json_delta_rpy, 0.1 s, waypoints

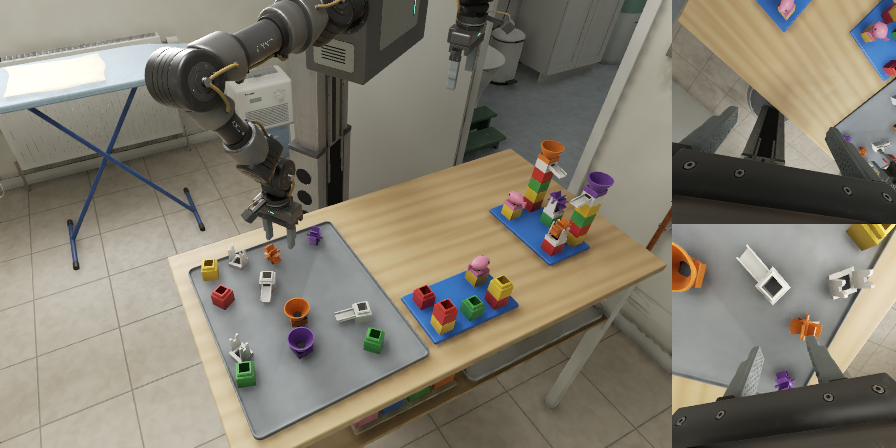R 86 -488 111, -1 0 -100, -100 -6 1, 54. L 316 -12 412, 0 0 -100, 0 -100 0, 110. Base. Camera 656 -1144 953, -39 62 -68, 85 53 1

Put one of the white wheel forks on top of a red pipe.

{"right": {"position": {"x": -91.6, "y": -47.1, "z": -18.2}, "rotation": {"roll": 0.0, "pitch": -0.2, "yaw": 1.1}}, "left": {"position": {"x": 0.4, "y": 0.1, "z": -0.1}}, "base": {"forward": 0.1, "left": 0.0, "turn_left": 0.0}}
